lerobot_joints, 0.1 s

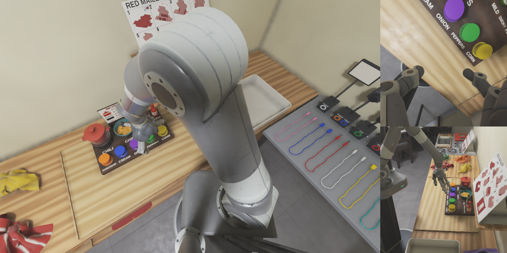R joints -59 24 -6 121 -7 41 51, 327 369 221, 1 1 -100, 98 -19 0, 79, tips 0 -52 176, 30 125 157, 0 51 178, -30 123 158. Torso joints 869. Base. Camera 7 160 921, 51 2 -86, 4 -100 0
{"j1.pos": -59.0, "j2.pos": 23.5, "j3.pos": -5.6, "j4.pos": 120.7, "j5.pos": -6.6, "j6.pos": 41.0, "j7.pos": 50.9, "grip.pos": 52, "thumb_x.pos": 0.0, "thumb_y.pos": -52.2, "thumb_z.pos": 176.1, "index_x.pos": 30.3, "index_y.pos": 124.7, "index_z.pos": 157.0, "middle_x.pos": 0.0, "middle_y.pos": 50.5, "middle_z.pos": 178.2, "ring_x.pos": -30.3, "ring_y.pos": 123.3, "ring_z.pos": 158.4, "t1.pos": 868.6, "forward.pos": 0.0, "left.pos": 0.0, "turn_left.pos": 0.0}

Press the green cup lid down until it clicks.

{"j1.pos": -60.0, "j2.pos": 16.5, "j3.pos": -6.2, "j4.pos": 125.3, "j5.pos": -8.7, "j6.pos": 44.5, "j7.pos": 51.2, "grip.pos": 53, "thumb_x.pos": 0.0, "thumb_y.pos": -52.6, "thumb_z.pos": 176.1, "index_x.pos": 30.3, "index_y.pos": 124.2, "index_z.pos": 157.6, "middle_x.pos": 0.0, "middle_y.pos": 50.7, "middle_z.pos": 178.1, "ring_x.pos": -30.3, "ring_y.pos": 124.8, "ring_z.pos": 157.3, "t1.pos": 868.5, "forward.pos": -0.1, "left.pos": 0.0, "turn_left.pos": 0.0}
